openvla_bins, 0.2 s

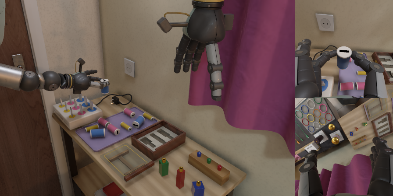R 113 -44 556, -1 88 47, -27 -45 85, 126, tips 0 -75 145, 23 74 147, 0 74 147, -23 74 147. L -195 -71 1125, 73 -3 68, 64 36 -68, 28, tips 0 24 144, 23 -81 144, 0 -22 146, -23 -88 141. Base. Camera 673, 0 -88 -47

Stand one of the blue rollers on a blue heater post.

128 128 128 128 128 128 255 128 128 128 128 128 128 128 128 128 128 128 128 97 131 142 128 129 128 28 128 128 128 128 128 128 128 128 128 128 128 128 128 128 128
